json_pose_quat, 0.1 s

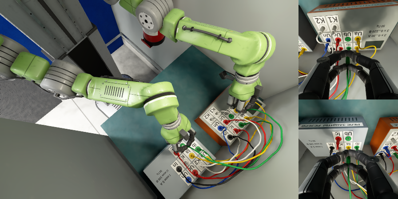R 607 -34 205, 50 -6 -86, 12 99 0, 0, tips 18 -3 145, 18 5 146, -18 8 145, -18 -8 145. L 695 211 206, 48 -10 -87, 20 98 0, 0, tips 18 3 145, 18 -5 145, -18 -9 145, -18 7 145. Base. Camera 543 -99 746, -24 19 -95, 76 65 -6
{"right": {"position": [0.607, -0.034, 0.205], "rotation": [0.263, 0.057, 0.963, -0.016], "gripper": 0.000, "thumb": [0.018, -0.003, 0.145], "index": [0.018, 0.005, 0.146], "middle": [-0.018, 0.008, 0.145], "ring": [-0.018, -0.008, 0.145]}, "left": {"position": [0.695, 0.211, 0.206], "rotation": [0.254, 0.099, 0.962, -0.024], "gripper": 0.000, "thumb": [0.018, 0.003, 0.145], "index": [0.018, -0.005, 0.145], "middle": [-0.018, -0.009, 0.145], "ring": [-0.018, 0.007, 0.145]}, "base": [0.000, 0.000, 0.000]}

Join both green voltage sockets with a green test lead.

{"right": {"position": [0.608, -0.034, 0.184], "rotation": [0.263, 0.056, 0.963, -0.021], "thumb": [0.019, 0.033, 0.115], "index": [0.018, -0.043, 0.097], "middle": [-0.018, -0.040, 0.102], "ring": [-0.018, 0.040, 0.102]}, "left": {"position": [0.695, 0.210, 0.185], "rotation": [0.257, 0.100, 0.961, -0.019], "thumb": [0.018, -0.032, 0.116], "index": [0.018, 0.043, 0.098], "middle": [-0.018, 0.038, 0.102], "ring": [-0.018, -0.039, 0.102]}}
